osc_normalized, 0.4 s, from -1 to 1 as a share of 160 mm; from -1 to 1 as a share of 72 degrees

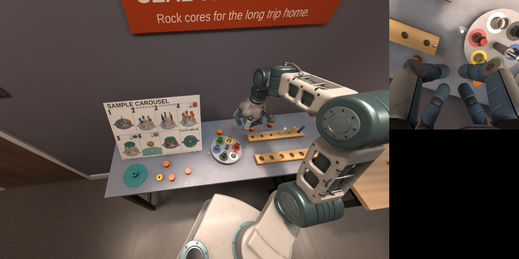R 495 207 147, 0 1 -100, -23 97 1, 26, tips 0 -23 158, 23 0 158, 0 22 158, -23 0 157. Base. Head 31 55. Camera 2 200 714, 49 29 -82, 51 -86 0

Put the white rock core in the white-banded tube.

[0.370, -0.439, 0.003, 0.000, 0.002, -0.107, 0.67, 0.000, 0.000, 0.000, 0.000, 0.000, 0.000, 0.000, 0.000, 0.000, 0.000, 0.000, 0.000, 0.000, 0.000, 0.000, 0.000, 0.000]
